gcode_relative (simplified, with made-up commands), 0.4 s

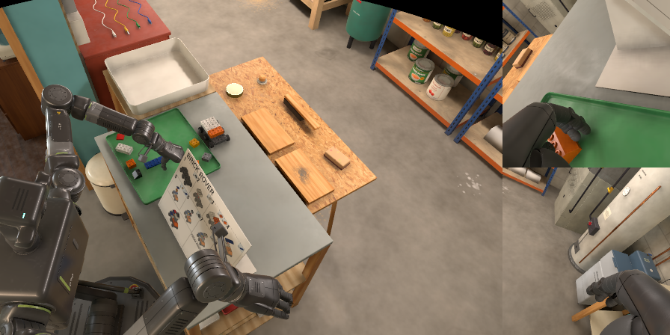R 603 -172 446, 0 0 -100, 100 0 0, 96, tips 15 -12 123, 21 106 124, 4 106 125, -13 107 122, -28 104 102. L 321 481 21, 0 0 -100, -99 12 0, 77, tips 15 -1 125, 23 -93 125, 6 -93 125, -10 -40 66, -21 -39 59. Base. Camera 531 -422 1298, 6 58 -81, 100 -3 6

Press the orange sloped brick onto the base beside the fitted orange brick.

T2 G91 G1 X5.4 Y-0.9 Z17.5 A0.0 B0.0 C0.0 S77.4
